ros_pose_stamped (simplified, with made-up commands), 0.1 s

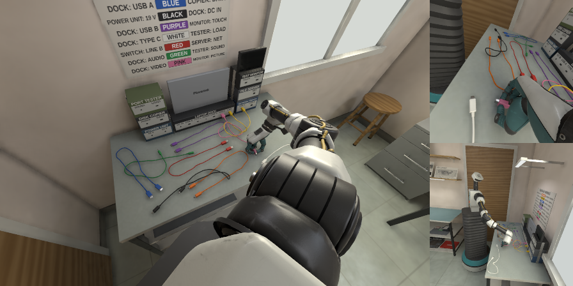R 203 -578 800, -22 20 -95, 65 76 0, 3, tips 17 33 106, 18 58 108, 7 45 63, -10 43 56, -22 42 51. Base. Head -50 50. Camera 45 -65 1493, 40 -49 -78, -77 -64 1
pose: {position: {x: 0.2032, y: -0.5784, z: 0.8001}, orientation: {x: -0.341, y: -0.928, z: -0.054, w: 0.140}}
gripper: {position: 0.0032}
thumb: {thumb_x: 0.0168, thumb_y: 0.0331, thumb_z: 0.1061}
index: {index_x: 0.0183, index_y: 0.0576, index_z: 0.1083}
middle: {middle_x: 0.0068, middle_y: 0.0450, middle_z: 0.0629}
ring: {ring_x: -0.0100, ring_y: 0.0432, ring_z: 0.0558}
little: {little_x: -0.0217, little_y: 0.0415, little_z: 0.0511}
base: {forward: 0.0000, left: 0.0000, turn_left: 0.000}
head: {pan: -0.880, tilt: 0.876}

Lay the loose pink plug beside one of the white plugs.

pose: {position: {x: 0.2027, y: -0.5782, z: 0.7990}, orientation: {x: -0.342, y: -0.928, z: -0.054, w: 0.141}}
gripper: {position: 0.0168}
thumb: {thumb_x: 0.0168, thumb_y: 0.0221, thumb_z: 0.1061}
index: {index_x: 0.0173, index_y: 0.0706, index_z: 0.1073}
middle: {middle_x: 0.0068, middle_y: 0.0440, middle_z: 0.0679}
ring: {ring_x: -0.0100, ring_y: 0.0412, ring_z: 0.0598}
little: {little_x: -0.0217, little_y: 0.0405, little_z: 0.0521}
base: {forward: -0.0001, left: 0.0000, turn_left: 0.000}
head: {pan: -0.878, tilt: 0.875}
